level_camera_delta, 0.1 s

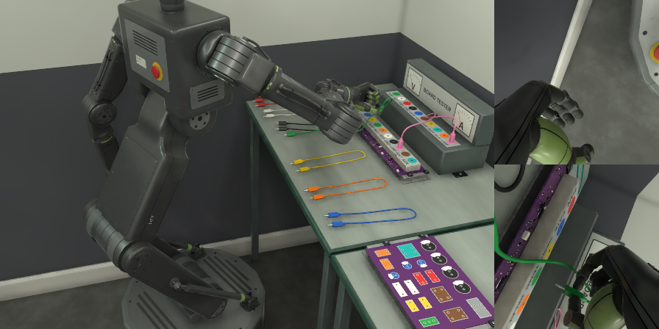R 434 772 1473, 90 33 -29, 30 1 95, 1, tips 18 34 106, 20 56 108, 7 45 62, -10 43 56, -22 42 51. L -523 1230 1412, -33 65 -68, 6 -71 -71, 36, tips 15 -21 124, 21 -72 126, 4 -73 125, -12 -73 122, -27 -75 109. Base. Camera 1668, 0 55 83, 100 1 0

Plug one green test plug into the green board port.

R500500499500500500499t501504498i500495497m500499501r500500499l501499501 L500500500500500500501t500500500i500500500m500499500r500500500l500499500
